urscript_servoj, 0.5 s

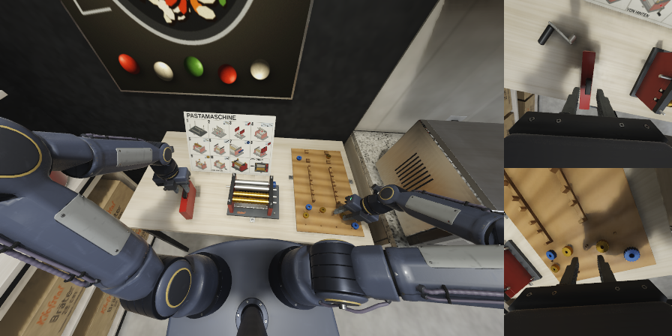R joints 102 34 58 122 -40 39 14, 265 -394 907, 12 31 -94, -53 -78 -33, 35. L joints -10 19 -17 120 -21 42 10, 375 256 995, 0 0 -100, 2 -100 0, 32. Torso joints 592. Base. Head -3 55. Camera 44 -6 1595, 57 -3 -82, -6 -100 0
servoj([1.7736, 0.5939, 1.0139, 2.1260, -0.7003, 0.6869, 0.2375]) # right
rq_move(174) # right
servoj([-0.1759, 0.3305, -0.3052, 2.0857, -0.3728, 0.7362, 0.1819]) # left
rq_move(181) # left
set_torso([0.592])
set_base([0.000, 0.000, 0.0000])
set_head([-0.0597, 0.9586])

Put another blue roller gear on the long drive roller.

servoj([1.6429, 0.4329, 0.7897, 2.1641, -0.9737, 0.5965, 0.5214]) # right
servoj([-0.1754, 0.3310, -0.3051, 2.0858, -0.3724, 0.7352, 0.1814]) # left
set_base([0.000, 0.000, -0.0004])
set_head([-0.0580, 0.9581])
